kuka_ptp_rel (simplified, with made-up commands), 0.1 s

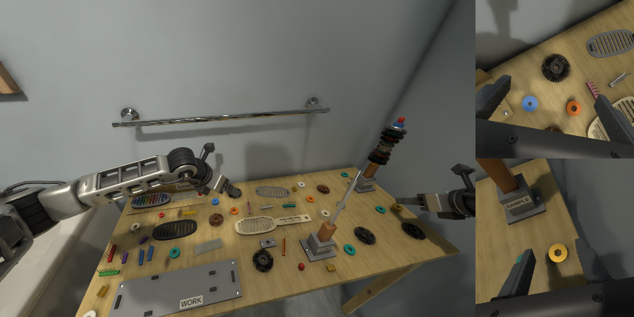R joints 94 61 -125 66 -46 23 -37, 599 -458 822, 65 18 -74, 26 -97 0, 53. L joints 54 49 -64 111 -130 65 38, 507 154 843, 51 -27 -82, -37 -93 7, 110. Torso joints 356. Base. Camera 126 19 1246, 80 17 -58, 21 -98 0

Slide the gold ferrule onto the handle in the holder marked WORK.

R: PTP_REL {A1 -0.05, A2 -0.02, A3 0.04, A4 -0.05, A5 0.04, A6 0.01, A7 -0.05}
L: PTP_REL {A1 2.55, A2 -1.46, A3 -2.78, A4 -0.69, A5 -2.40, A6 0.18, A7 3.62}
